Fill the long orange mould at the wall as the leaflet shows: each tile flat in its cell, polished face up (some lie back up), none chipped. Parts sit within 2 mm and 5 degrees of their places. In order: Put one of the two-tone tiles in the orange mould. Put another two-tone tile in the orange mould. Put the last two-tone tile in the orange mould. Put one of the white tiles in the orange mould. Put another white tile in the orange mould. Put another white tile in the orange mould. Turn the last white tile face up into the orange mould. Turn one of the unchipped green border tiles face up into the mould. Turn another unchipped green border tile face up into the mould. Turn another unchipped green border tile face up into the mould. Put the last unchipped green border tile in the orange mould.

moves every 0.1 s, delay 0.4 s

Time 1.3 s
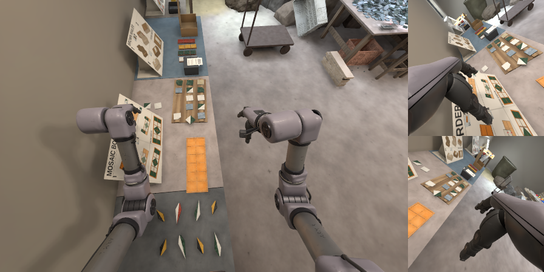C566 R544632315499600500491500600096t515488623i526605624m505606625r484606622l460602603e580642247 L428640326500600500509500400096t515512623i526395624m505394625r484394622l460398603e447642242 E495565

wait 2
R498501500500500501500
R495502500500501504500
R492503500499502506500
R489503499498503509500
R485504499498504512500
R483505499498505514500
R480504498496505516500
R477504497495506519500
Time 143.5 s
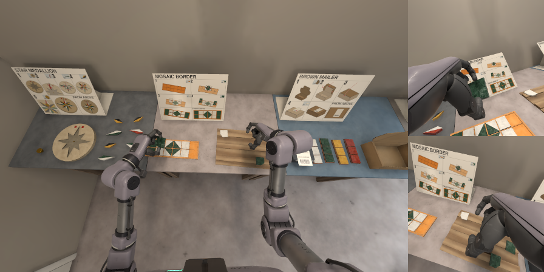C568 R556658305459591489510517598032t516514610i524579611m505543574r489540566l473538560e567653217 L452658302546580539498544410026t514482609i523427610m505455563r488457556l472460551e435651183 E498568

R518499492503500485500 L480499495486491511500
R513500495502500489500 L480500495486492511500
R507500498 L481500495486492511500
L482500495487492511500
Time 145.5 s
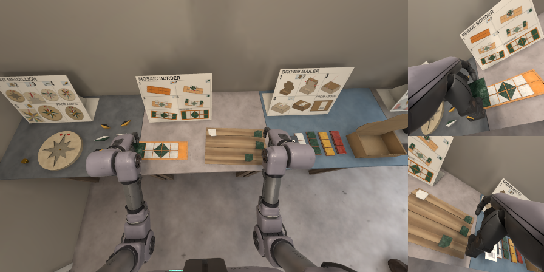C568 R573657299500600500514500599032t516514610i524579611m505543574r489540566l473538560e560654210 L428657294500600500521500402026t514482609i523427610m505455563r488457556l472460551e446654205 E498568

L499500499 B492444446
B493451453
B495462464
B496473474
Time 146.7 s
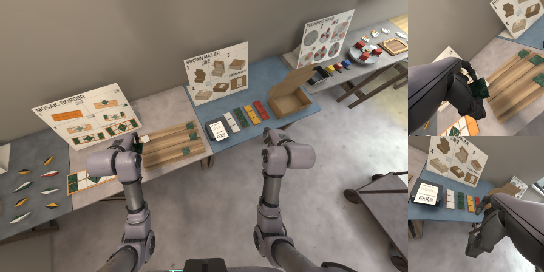C568 R573657299500600500514500599032t516514610i524579611m505543574r489540566l473538560e560654210 L428657294500600500521500402027t515483609i523427610m505455563r488457556l472459551e446654205 E498568

L478519499500497500500
L468528497500496500500
L462533497501494500500
L460537497501493500500
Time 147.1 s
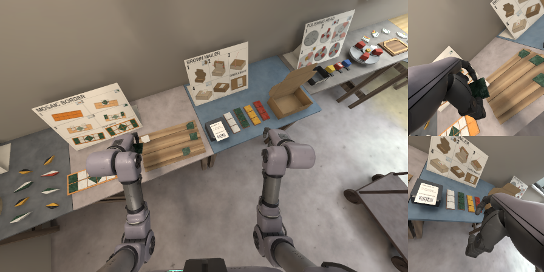C568 R573657299500600500514500599032t516514610i524579611m505543574r489540566l473538560e560654210 L428657294500600501521500402027t515483609i523427610m505455563r488457556l472459551e446654205 E498568

L459537497501494500500
L460535497501494500500
L458537497501494501500
L460536497501494501500
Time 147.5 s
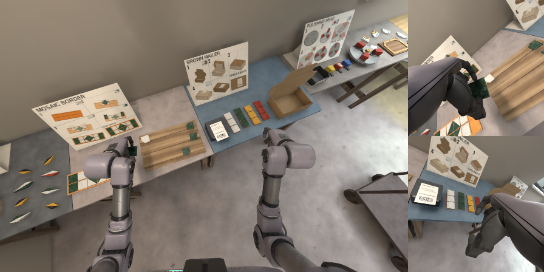C568 R573657299500600500514500599032t516514610i524579611m505543574r489540566l473538560e560654210 L415668293500600500527500404027t515483609i523427610m505455563r488457556l472459551e427651195 E498568

L461536497501493501500
L459537497501493501500
L461536498501494500500
L468538498501495500500
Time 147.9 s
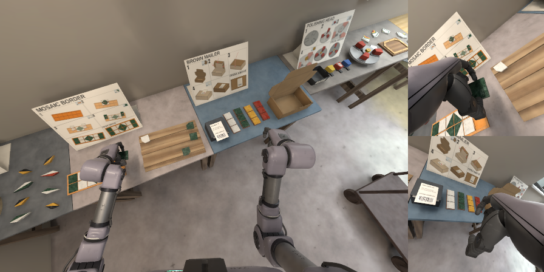C568 R573657299500600500514500599032t516514610i524579611m505543574r489540566l473538560e560654210 L397684292500600501536501407027t515483609i523427610m505455563r488457556l472459551e410644187 E498568

L477539498501496501500
L490535499
L497529500
L500517501
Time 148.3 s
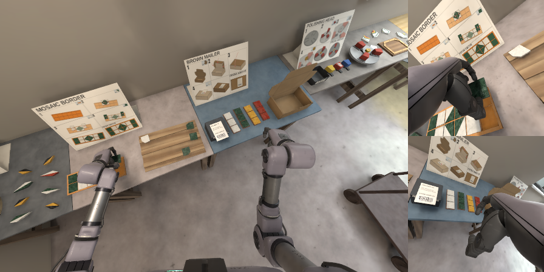C568 R573657299500600500514500599032t516514610i524579611m505543574r489540566l473538560e560654210 L380700291500600502545501411027t515483609i523427610m505455563r488457556l472459551e404641188 E498568

hold
hold
hold
hold
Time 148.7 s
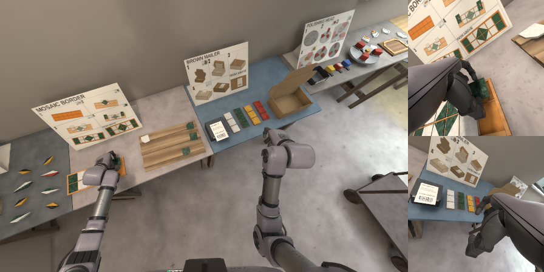C568 R573657299500600500514500599032t516514610i524579611m505543574r489540566l473538560e560654210 L374715290500600502548502412027t515483609i523427610m505455563r488457556l472459551e408644193 E498568

hold
hold
hold
hold
L499500500
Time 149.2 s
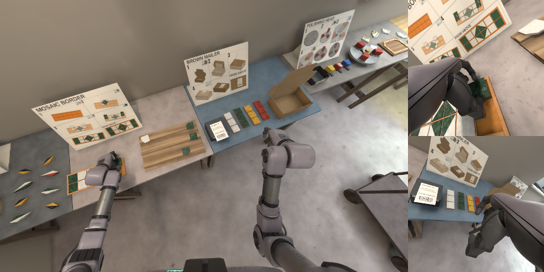C568 R573657299500600500514500599032t516514610i524579611m505543574r489540566l473538560e560654210 L374716290499600502548502412027t515483609i523427610m505455563r488457556l472459551e409644193 E498568

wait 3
L500504500
L500507500499501500500
L501508500
L500506500
L500504499
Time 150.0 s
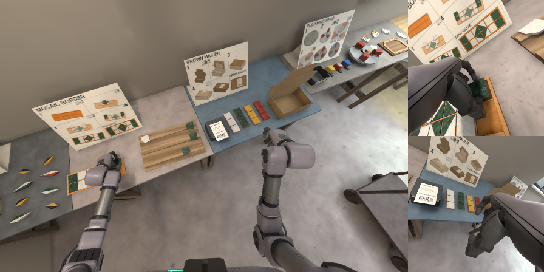C568 R573657299500600500514500599032t516514610i524579611m505543574r489540566l473538560e560654210 L373716290499600502548502412027t515483609i523427610m505455563r488457556l472459551e409644194 E498568

hold
hold
Lt500494499i499506498
Lt500501500i500501500
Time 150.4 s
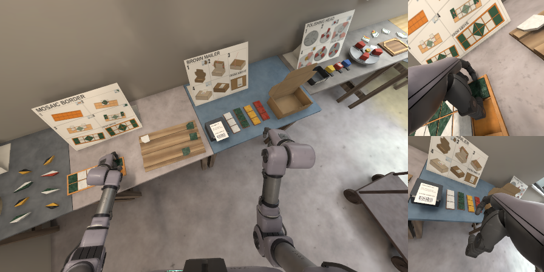C568 R573657299500600500514500599032t516514610i524579611m505543574r489540566l473538560e560654210 L374719290499600502547502412027t515483609i523427610m505455563r488457556l472459551e410645195 E498568

L500499500i500499500
L500498500
L499497500t500502500i500498500
L500495500t500504502i500495501m500501505r500502504l500502504
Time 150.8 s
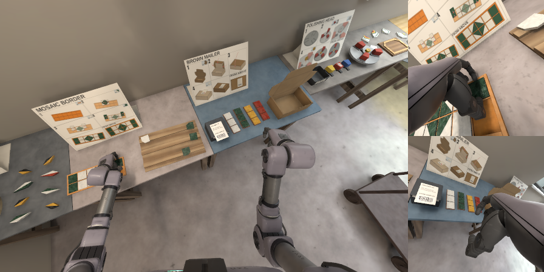C568 R573657299500600500514500599032t516514610i524579611m505543574r489540566l473538560e560654210 L374719290499600502547502412027t515483609i523427610m505455563r488457556l472459551e410645195 E498568

L501485500t500503501m500502507r500503506l500501504
L504475501500502500500t500501500m500501508r500503507l501503506
L516472506500507500500m500500506r500501506l500502505
L531477512500513500500m500500505l500501504
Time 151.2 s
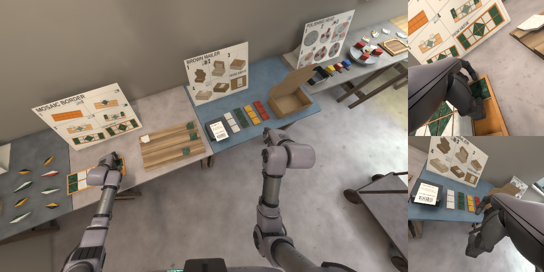C568 R573657299500600500514500599032t516514610i524579611m505543574r489540566l473538560e560654210 L373718290499600502547502412029t515484609i523426610m505455563r488457556l472459551e410645195 E498568

L540487515499517500500l500500503
L542495516499518500500
L543498516500519499500r500500501
L543499516500519499500
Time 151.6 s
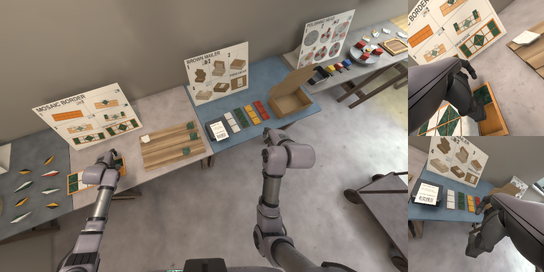C568 R573657299500600500514500599032t516514610i524579611m505543574r489540566l473538560e560654210 L378708292499600502541502409032t515486610i524422611m505456572r489461564l473463557e407643191 E498568

L542498516500519500500
L541498516500518500500
L543499516499519499500
L543499516499519499500
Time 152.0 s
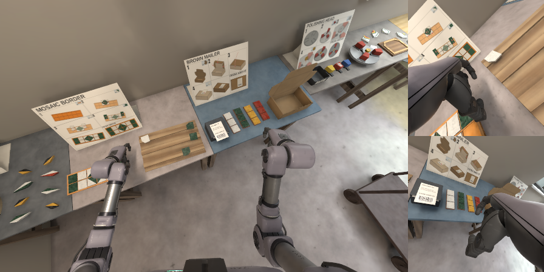C568 R573657299500600500514500599032t516514610i524579611m505543574r489540566l473538560e560654210 L397706299499600501514502401031t515486610i524422611m505456574r489460566l473462560e415647194 E498568

L542498516500518499500
L542498516500518500500
L543499516500519500500
L543499516500519499500
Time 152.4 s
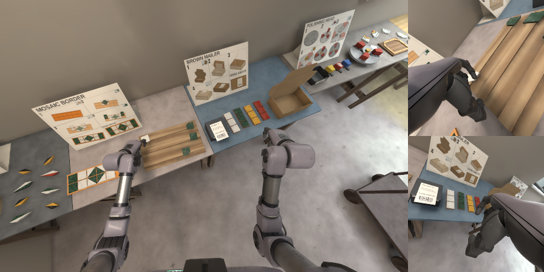C568 R573657299500600500514500599032t516514610i524579611m505543574r489540566l473538560e560654210 L415705306499600501486501401031t515486610i524422611m505456574r489460566l473462560e425651202 E498568

L541498516499518499500
L541498516499518500500
L542498516500519500500
L542499515500518500500
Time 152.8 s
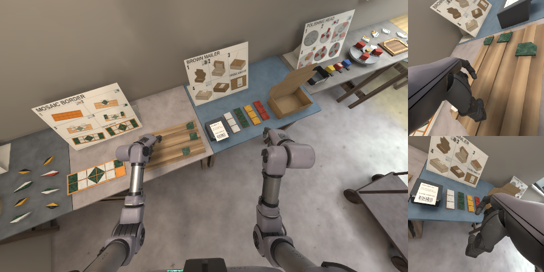C568 R573657299500600500514500599032t516514610i524579611m505543574r489540566l473538560e560654210 L434705313500600501458501409031t515486610i524422611m505456574r489460566l473462560e437652211 E498568

L542498516500518500500
L542498516500518500500
L542498516499519499500
L542499516499518499500
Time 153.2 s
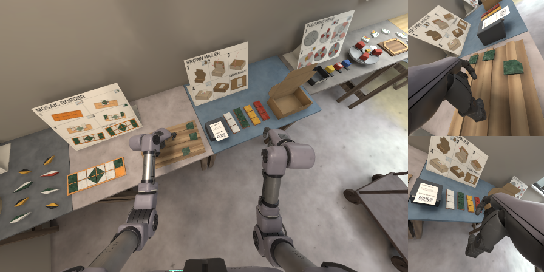C568 R573657299500600500514500599032t516514610i524579611m505543574r489540566l473538560e560654210 L453704320500600501435500424031t515486610i524422611m505456574r489460566l473462560e448651223 E498568

L541499516500518500500
L540502514500517500500
L527511510500512500500
L514519505500506500500
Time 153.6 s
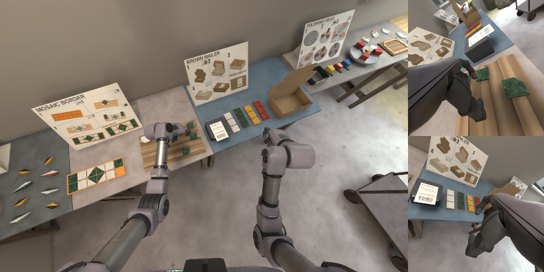C568 R573657299500600500514500599032t516514610i524579611m505543574r489540566l473538560e560654210 L471704327500600500416500446031t515486610i524422611m505456574r489460566l473462560e458646236 E498568

L504515501
hold
hold
hold
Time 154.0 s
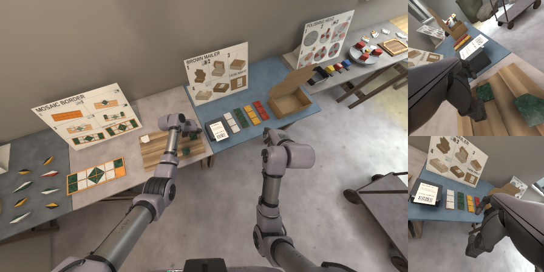C568 R573657299500600500514500599032t516514610i524579611m505543574r489540566l473538560e560654210 L485707332500600499406500465031t515486610i524422611m505456574r489460566l473462560e464637249 E498568

hold
L500511502
L499521503
L499519503
L499512501501500500500
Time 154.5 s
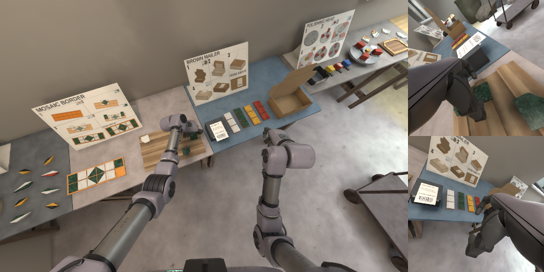C568 R573657299500600500514500599032t516514610i524579611m505543574r489540566l473538560e560654210 L486709332500600500406500465031t515486610i524422611m505456574r489460566l473462560e464635251 E498568

L500507500
hold
hold
Lt500498499i500502499
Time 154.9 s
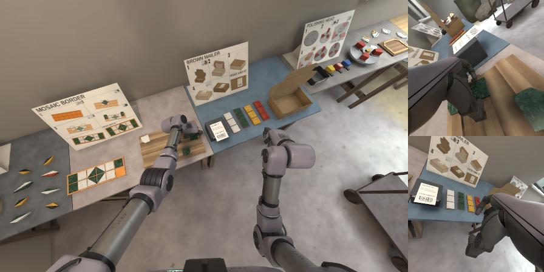C568 R573657299500600500514500599032t516514610i524579611m505543574r489540566l473538560e560654210 L486716333500600500406500465031t515486610i524422611m505456574r489460566l473462560e463631256 E498568

Lt500495499i500505499
hold
Lt500496499
Li500502499
Lt501494499i500505498m500500498r500499498l500500498
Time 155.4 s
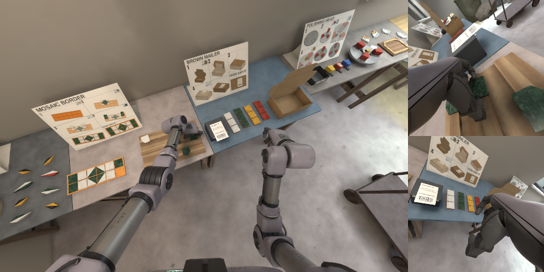C568 R573657299500600500514500599032t516514610i524579611m505543574r489540566l473538560e560654210 L485717333500600500406500465030t515485609i524422611m505456574r489460566l473462560e462630257 E498568

L501498500m500500497r500500497
L501487500m500500497l500500497
L498475499i500505499m500500497r500500497
L487468493500499500500t500493498m500500497l500500498
L474469487i499507498m500500497r500499498l500499498
L462482481499499500500t500492498i499508497m500500497r500499498
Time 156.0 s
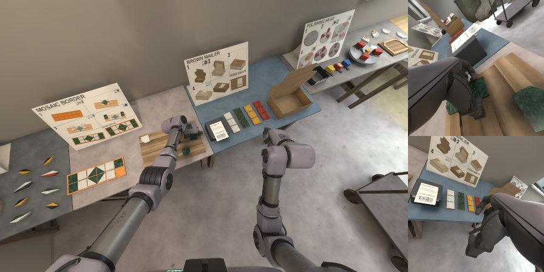C568 R573657299500600500514500599032t516514610i524579611m505543574r489540566l473538560e560654210 L486717333500600500406500465025t515482609i523426610m505456572r489460564l473462558e462631257 E498568

L455495478499498500500
L451501476t501491498i499510497m500499498r500499497l500499498
L452502475500499500500
L452501476500498500500t502489497i499511496m500499498r500499498l500499498
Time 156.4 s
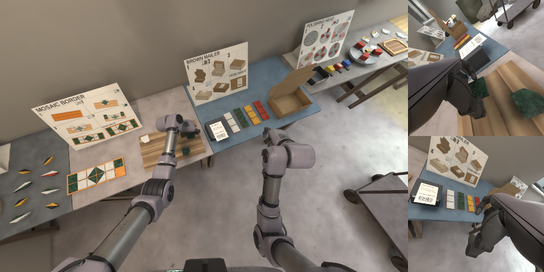C568 R573657299500600500514500599032t516514610i524579611m505543574r489540566l473538560e560654210 L480704330500600501407500464025t515481609i523425610m505456569r489460561l473462556e462639246 E498568

L452501476
L453502476499499499500m500500497r500499498l500499498
L453502477499498499500
L451501476500498500500
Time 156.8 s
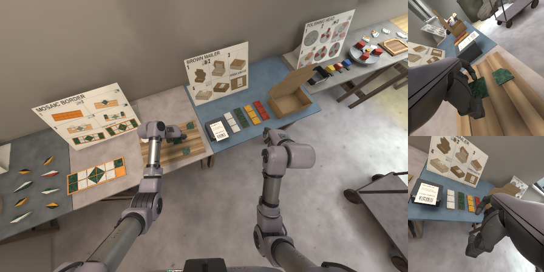C568 R573657299500600500514501599032t516514610i524579611m505543574r489540566l473538560e560654210 L460703320500600501407500462025t515481609i523425610m505456566r488458559l472461553e450646235 E498568

L453501476500498500500
L453502476
L453502476500498500500
L452501476500498500500
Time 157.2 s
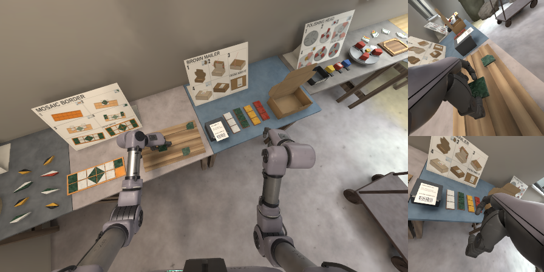C568 R573657299500600500514500599032t516514610i524579611m505543574r489540566l473538560e560654210 L439704309500600500409500460026t515481609i523425610m505455563r488457557l472460551e432649224 E498568

L452501475
L452501476500498500500
L453501477
L453501476500498500500
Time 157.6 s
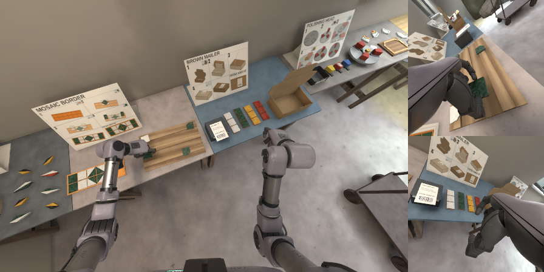C568 R573657299500600500514500599032t516514610i524579611m505543574r489540566l473538560e560654210 L419704299500600500410500457025t515481609i523425610m505455563r488457556l472460551e413645214 E498568

L453503476
L458510478500499500500
L467518483500499500500
L481524490
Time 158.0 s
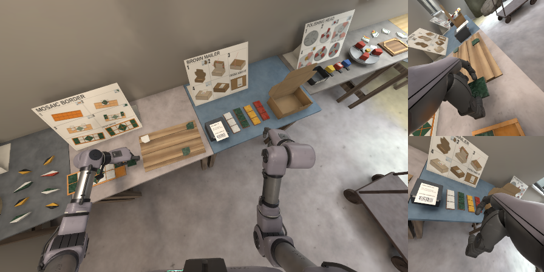C568 R573657299500600500514500599032t516514610i524579611m505543574r489540566l473538560e560654210 L398705288500600500411500455025t515481609i523425610m505455563r488457556l472460551e396636205 E498568

L493523497
L499515500
L500505500
hold
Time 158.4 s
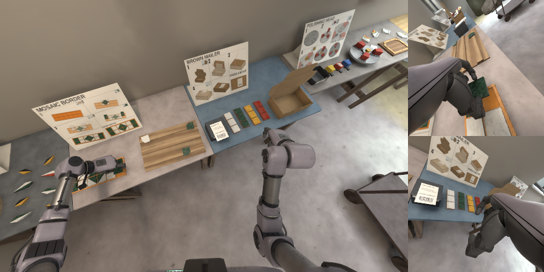C568 R573657299500600500514500599032t516514610i524579611m505543574r489540566l473538560e560654210 L380709279500600500412500453025t515481609i523425610m505455563r488457556l472460551e388629203 E498568

hold
hold
hold
hold
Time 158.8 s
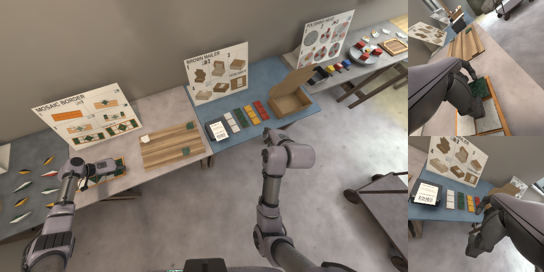C568 R573657299500600500514500599032t516514610i524579611m505543574r489540566l473538560e560654210 L378716278500600500412501453025t515481609i523425610m505455563r488457556l472460551e391632207 E498568

L500505500500498499500
L500509501501498498500
L500509501
L500507500
L500504500
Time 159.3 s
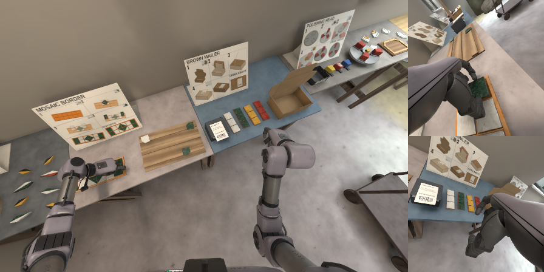C568 R573657299500600500514500599032t516514610i524579611m505543574r489540566l473538560e560654210 L378716278500600500412500453026t515481609i523425610m505455563r488457556l472460551e391632207 E498568

hold
hold
Lt501494499i499506498
Lt500500501i500501500
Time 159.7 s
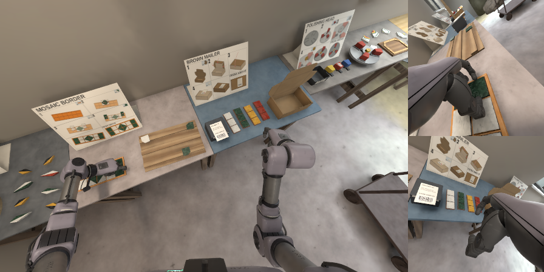C568 R573657299500600500514500599032t516514610i524579611m505543574r489540566l473538560e560654210 L378719278502600501413502451026t515481609i523425610m505455563r488457556l472460551e393633210 E498568

L500500500t500501500i500499500
L500499500
L500498500t500502500i500498500
L500495500t500504500i500497500m500501503r500501502l500501502
L500484500500499500500t500504501i500497501m500501506r500501505l501502505
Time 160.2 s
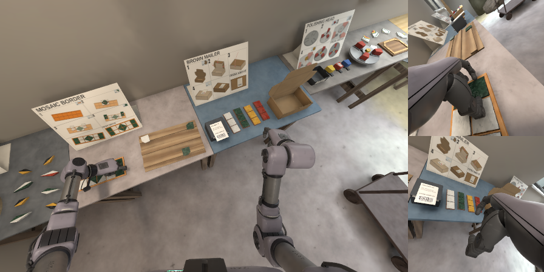C568 R573657299500600500514500599032t516514610i524579611m505543574r489540566l473538560e560654210 L378720279501600501413502451026t515481608i523425610m505455563r488457556l472460551e393633210 E498568

L501472500r500501505l501502506
L508462502500496500500m500500506r500501505l500502505
L517456506500492499500m500500506r500501505l500501504
L527458508500488499500r500501504
